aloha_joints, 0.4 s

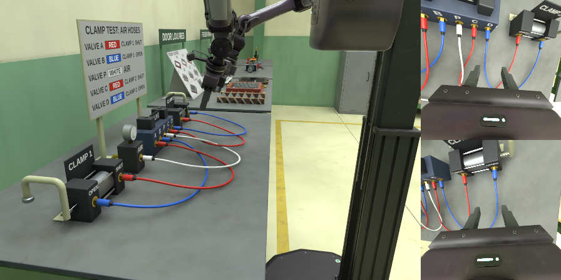R joints 97 81 -118 109 -46 -1 -63, 467 -336 145, 31 25 -92, 1 -96 -26, 48. L joints 92 10 -111 98 -54 -19 -3, 467 -76 146, 32 -23 -92, 0 -97 25, 48. Torso joints 812. Base. Camera 241 1004 382, 18 -93 -32, -98 -19 0
[1.601, 0.178, -1.942, 1.715, -0.939, -0.336, -0.049, 0.43, 1.687, 1.418, -2.067, 1.911, -0.797, -0.017, -1.093, 0.44, 0.812, 0.000, 0.000, 0.000]

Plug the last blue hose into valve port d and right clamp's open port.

[1.605, 0.181, -1.937, 1.728, -0.948, -0.338, -0.039, 0.46, 1.690, 1.428, -2.062, 1.922, -0.808, -0.018, -1.093, 0.44, 0.812, 0.000, 0.000, 0.000]
